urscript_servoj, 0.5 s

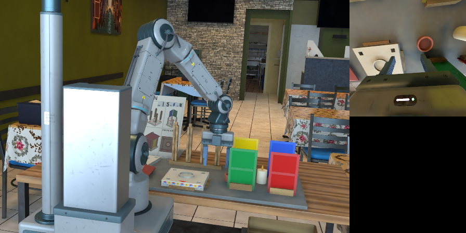R joints 2 26 -35 115 21 45 -48, 443 -230 82, 1 0 -100, -4 -100 0, 69. Torso joints 492. Base. Camera -994 -339 504, 97 18 -17, 20 -98 5
servoj([0.0425, 0.4624, -0.6114, 2.0056, 0.3751, 0.7789, -0.8385])
rq_move(94)
set_torso([0.492])
set_base([0.000, 0.000, 0.0000])

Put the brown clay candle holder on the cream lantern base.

servoj([0.1702, 0.5647, -0.5769, 1.8506, 0.4065, 0.8390, -0.9229])
set_base([0.000, 0.000, 0.0002])
